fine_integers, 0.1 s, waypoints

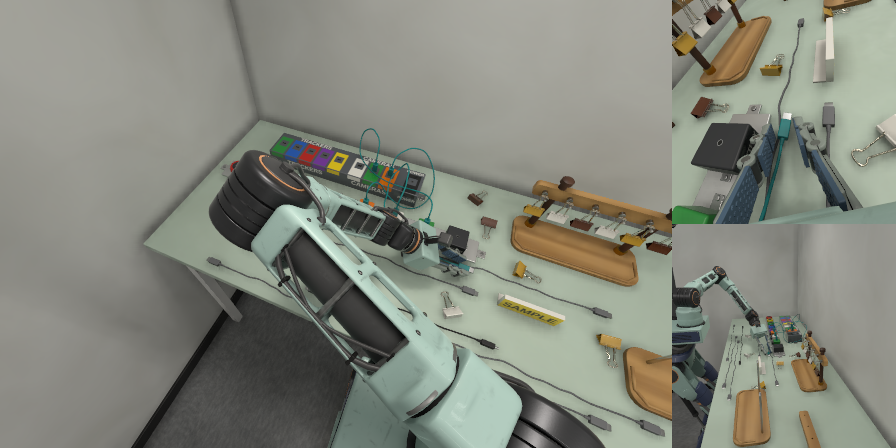R 449 9 24, 29 -75 -60, -95 -32 -6, 29. Base. Camera -13 163 725, 53 22 -82, 38 -92 0
44897,865,2381,19664,-14583,10355,2900,0,0,0

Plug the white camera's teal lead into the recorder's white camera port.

44931,870,2365,19680,-14595,10351,6,27,45,-5
